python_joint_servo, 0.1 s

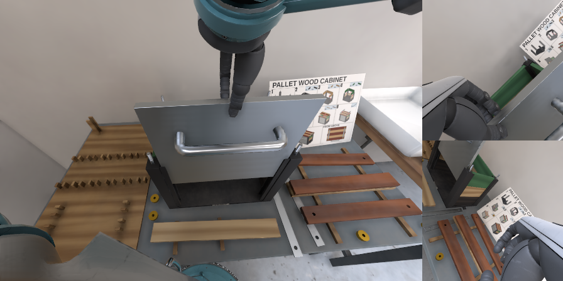R joints 87 95 -53 90 120 -89 -48, 399 -499 339, 0 0 -100, 64 76 0, 19, tips 17 23 106, 17 71 107, 6 44 74. L joints 150 21 -92 120 105 -99 118, 377 68 412, 1 0 -100, -92 -39 -1, 8, tips 16 -35 125, 24 -58 126, 6 -58 125. Torso joints 236. Base. Head 20 49. Camera 171 27 559, 62 23 -75, 35 -94 0
right.servo_j([1.522, 1.654, -0.927, 1.573, 2.103, -1.558, -0.836])
right.gripper.move(0.019)
right.move_thumb(0.017, 0.023, 0.106)
right.move_index(0.017, 0.071, 0.107)
right.move_middle(0.006, 0.044, 0.074)
left.servo_j([2.621, 0.360, -1.604, 2.103, 1.833, -1.735, 2.053])
left.gripper.move(0.008)
left.move_thumb(0.016, -0.035, 0.125)
left.move_index(0.024, -0.058, 0.126)
left.move_middle(0.006, -0.058, 0.125)
torso.move(0.236)
base.move(0.000, 0.000, 0.000)
head.move(0.353, 0.850)

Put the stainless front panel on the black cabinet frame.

right.servo_j([1.520, 1.656, -0.929, 1.575, 2.104, -1.555, -0.839])
right.gripper.move(0.020)
right.move_thumb(0.016, 0.023, 0.106)
right.move_index(0.017, 0.071, 0.108)
left.servo_j([2.556, 0.341, -1.663, 2.212, 1.756, -1.671, 2.175])
left.gripper.move(0.000)
left.move_thumb(0.019, -0.061, 0.114)
left.move_index(0.022, -0.045, 0.122)
left.move_middle(0.005, -0.048, 0.119)
head.move(0.351, 0.851)
